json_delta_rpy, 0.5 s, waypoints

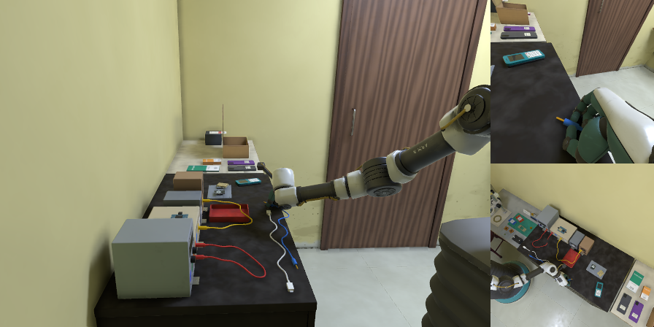R 306 -775 -4, 34 -34 -88, -70 -71 0, 0, tips 18 35 105, 19 56 107, 6 44 64, -10 41 57, -22 41 52. Base. Camera 624 378 538, -18 -94 -30, -98 18 1

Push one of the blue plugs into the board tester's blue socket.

{"arm": {"position": {"x": 11.9, "y": 16.3, "z": 55.6}, "rotation": {"roll": -3.5, "pitch": 4.9, "yaw": -0.8}, "thumb": {"thumb_x": -0.3, "thumb_y": 2.3, "thumb_z": 0.4}, "index": {"index_x": 1.0, "index_y": -3.1, "index_z": -0.8}, "middle": {"middle_x": 0.0, "middle_y": 0.0, "middle_z": -0.3}, "ring": {"ring_x": 0.2, "ring_y": 1.8, "ring_z": 0.4}, "little": {"little_x": 0.2, "little_y": 0.5, "little_z": -0.3}}}
